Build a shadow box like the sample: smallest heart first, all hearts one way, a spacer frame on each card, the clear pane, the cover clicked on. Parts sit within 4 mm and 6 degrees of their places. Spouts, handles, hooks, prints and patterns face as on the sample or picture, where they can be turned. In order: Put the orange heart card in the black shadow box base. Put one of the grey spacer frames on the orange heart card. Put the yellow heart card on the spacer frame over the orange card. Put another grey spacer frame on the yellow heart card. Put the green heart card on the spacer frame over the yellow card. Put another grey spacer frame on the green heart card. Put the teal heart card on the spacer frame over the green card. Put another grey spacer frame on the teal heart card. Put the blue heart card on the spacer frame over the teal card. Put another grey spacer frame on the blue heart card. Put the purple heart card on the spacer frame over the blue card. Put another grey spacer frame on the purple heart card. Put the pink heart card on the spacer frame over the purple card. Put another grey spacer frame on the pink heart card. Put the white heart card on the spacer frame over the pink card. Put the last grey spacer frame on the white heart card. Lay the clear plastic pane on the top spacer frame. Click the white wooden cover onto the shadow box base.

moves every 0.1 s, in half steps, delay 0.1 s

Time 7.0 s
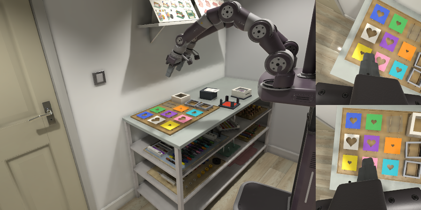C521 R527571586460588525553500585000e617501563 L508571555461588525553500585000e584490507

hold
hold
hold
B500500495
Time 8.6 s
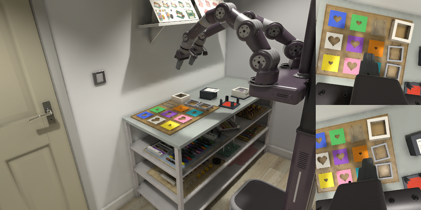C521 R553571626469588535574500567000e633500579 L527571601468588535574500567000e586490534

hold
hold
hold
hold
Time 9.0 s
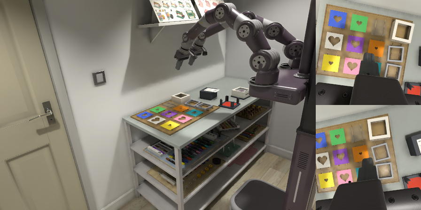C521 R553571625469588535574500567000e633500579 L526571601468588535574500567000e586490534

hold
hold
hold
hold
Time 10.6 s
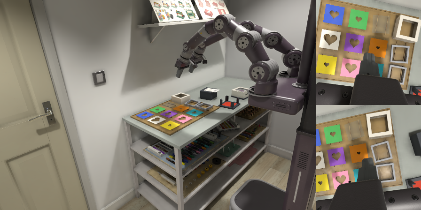C521 R553586625469589535574500567000e632514579 L526586601469588535574500567000e586504534

R503540499e499546502 L504540498e499544502
R503540499e499546502 L504540498e499546502
R503544499e499548502 L501542498e499548502
R503542499e499548502 L501542498e499548502
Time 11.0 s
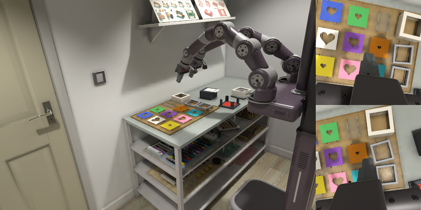C521 R553596625469588535574500567000e632526579 L527596601468588535574500567000e586515534

R503542499e499548502 L503542499e498546503
R503540499e499546502 L503540499e499546502
R503540499e499546502 L503542499e499546502
R503542499e499546502 L503542499e499546502
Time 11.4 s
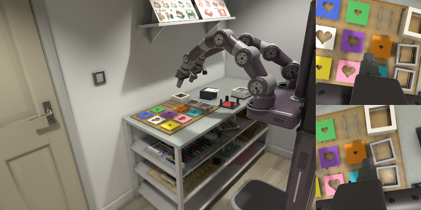C521 R553605625469588535574500567000e632535579 L526605601468588535574500567000e586525534

R503540499e499546502 L503542499e499546502
R503540499e499546502 L503538499e499546502
R503540499e499546502 L503540499e499546502
R504540498e499546502 L503540499e499544502
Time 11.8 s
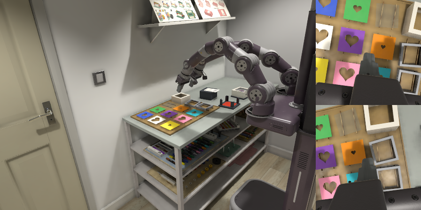C521 R553614625469588535574500567000e632544579 L527614601468588535574500567000e586534534

R503542499e499546502 L503542499e498546503
R503542499e499546502 L501542498e499546502
R503542499e499548502 L501540498e499546502
R503542499e499548502 L503544499e499548502
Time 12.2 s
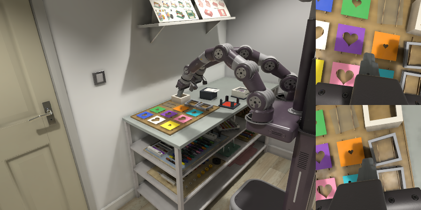C521 R553622625469588535574500567000e632551579 L526622601468588535574500567000e586540534

R503542499e499548502 L503542499e499546502
R503536499e499546502 L503534499e500544500
R501526498e500538500 L503524499e501538498
R503516499e500526500 L503514499e500526500
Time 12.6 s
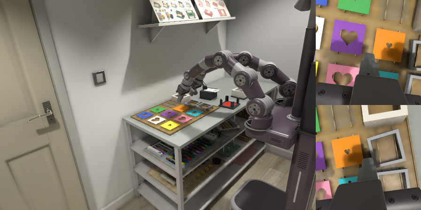C521 R553631626469588535574500567000e633560579 L527631601468588535574500567000e586550534

hold
R503500499
hold
hold
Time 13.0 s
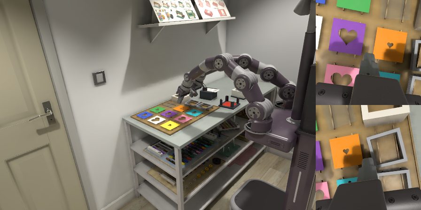C521 R553633626469588535574500567000e633563579 L527633601468588535574500567000e586552534

hold
R490506496 L491506499
R475514494501500503500 L478516498
R455528493500500504500 L459528498
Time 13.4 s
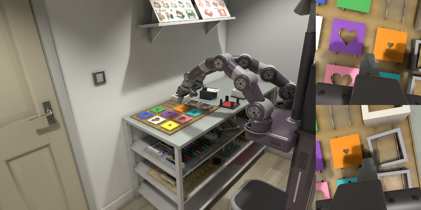C521 R552634625469588535574500567000e631565579 L525634601468588535574500567000e585554534

R442536491500500507500 L447534497
R440536490500500507500 L446536499
R444532491 L452532498
R456524491500500504500 L462526497
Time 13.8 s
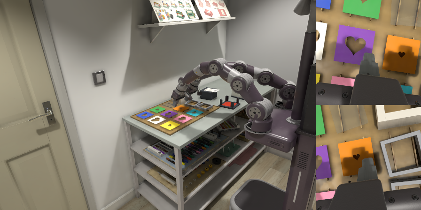C521 R540641624466587535574503567000e623580580 L515641601469589535574500567000e577562537

R467520493501500506500 L472518496
R479512496 L482512498
R489508498 L488506500
R497502498
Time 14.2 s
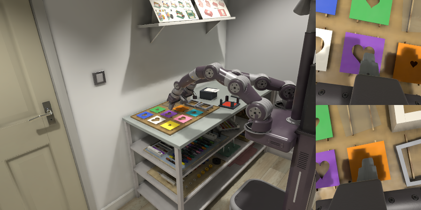C521 R533645623464586535574504567000e619588579 L509645600469588535574500567000e574565537

hold
R503498499499500502500
hold
hold
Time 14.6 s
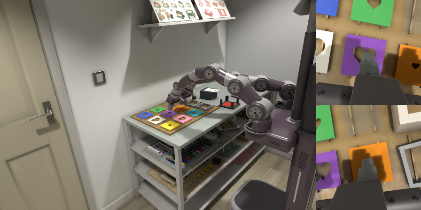C521 R532646622463586535574505567000e619591580 L508645601469588535574500567000e573566537

hold
hold
L503498499
hold
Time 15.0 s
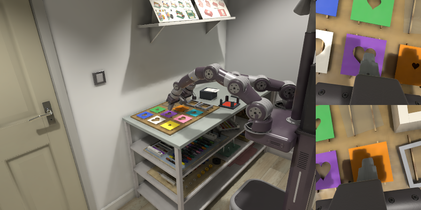C521 R532646622463586535574505567000e619591580 L508646601468588535574500567000e573566537

hold
hold
L503498499
hold
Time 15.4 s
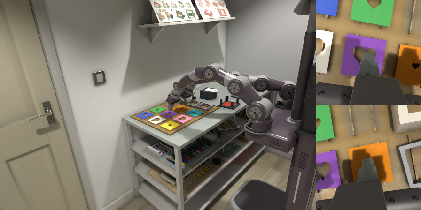C521 R532646622463586535574505567000e619591580 L508646601468588535574500567000e573566537

hold
hold
hold
hold
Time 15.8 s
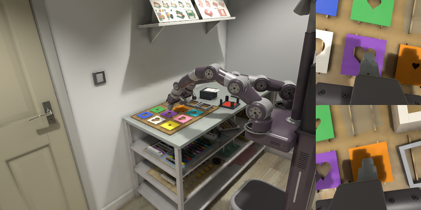C521 R532646622463586535574505567000e619591580 L508646601468588535574500567000e573566537

hold
hold
hold
R500508504503498502500
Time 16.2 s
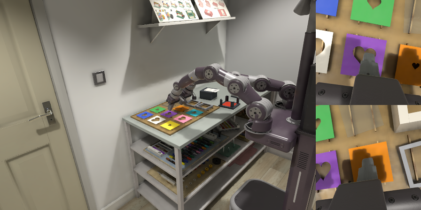C521 R532646622463586535574505567000e619591580 L508646601468588535574500567000e573566537

R495520511506498506500
R498530511506500506500
R501530506
R502524501
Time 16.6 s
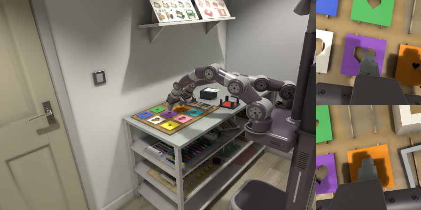C521 R531651624461584537574505567000e619592580 L508646601468588535574500567000e573566537

R503514499
R500506496
R497500493
R495498492
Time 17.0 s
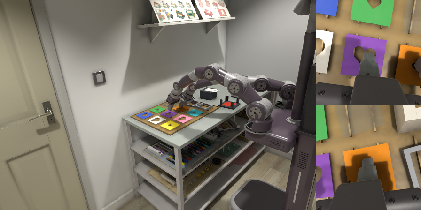C521 R531653624461584537574505567000e618594580 L508646601468588535574500567000e573566537

R497496493
R500492496 L504490500
R507484500 L508484503
R522476509499500497500 L519486514
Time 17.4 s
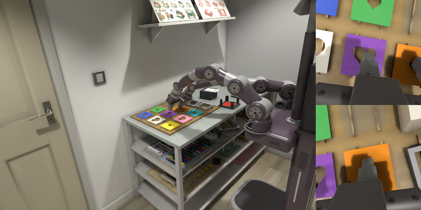C521 R529653623461584537574505567000e618596579 L508645601468588535574500567000e574566537

R537474521498500492500 L532494525
R544478528496500491500 L539500532
R544482528496500491500 L540506534
R538484522497500493500 L534506529
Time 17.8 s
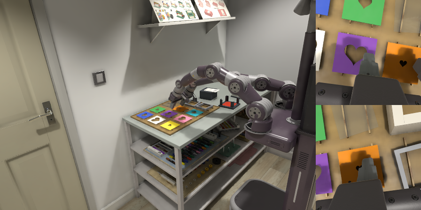C521 R536648627465586536574502567000e621588582 L514644606468588535574500567000e577565540

R530488516499500494500 L526504519
R522492509 L519500512
R515494507499500497500 L512500507
L507500504
